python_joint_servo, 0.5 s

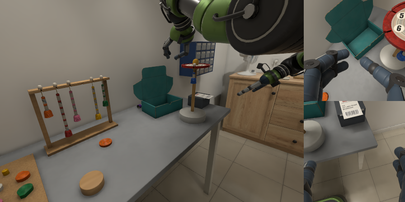R joints 73 -15 97 53 -103 13, 330 -440 168, 70 -13 -70, -19 -98 0, 126, tips 0 -75 146, 12 74 147, -12 74 147. L joints -28 15 101 35 -92 54, 577 -111 365, 63 -35 -70, -72 -60 -35, 18, tips 0 18 145, 12 -17 146, -12 -17 147. Torso joints 824. Base. Camera 171 430 396, 67 -66 -35, -71 -70 -4
right.servo_j([1.274, -0.266, 1.685, 0.934, -1.803, 0.226])
right.gripper.move(0.126)
right.move_thumb(0.000, -0.075, 0.146)
right.move_index(0.012, 0.074, 0.147)
right.move_middle(-0.012, 0.074, 0.147)
left.servo_j([-0.480, 0.257, 1.758, 0.605, -1.612, 0.935])
left.gripper.move(0.018)
left.move_thumb(0.000, 0.018, 0.145)
left.move_index(0.012, -0.017, 0.146)
left.move_middle(-0.012, -0.017, 0.147)
torso.move(0.824)
base.move(0.000, 0.000, 0.000)

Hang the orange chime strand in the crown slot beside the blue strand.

left.servo_j([-0.225, 0.254, 1.720, 0.635, -1.597, 0.891])
left.move_index(0.012, -0.017, 0.147)
